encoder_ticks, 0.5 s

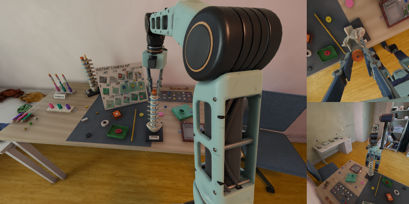R joints -10 21 5 76 -2 84 32, 525 116 367, -1 0 -100, -31 -95 0, 28. Torso joints 441. Base. Camera 6 133 702, 77 -2 -63, -2 -100 0
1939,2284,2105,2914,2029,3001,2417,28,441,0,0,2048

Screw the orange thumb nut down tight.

1936,2285,2100,2918,2031,2995,2444,18,441,0,0,2048
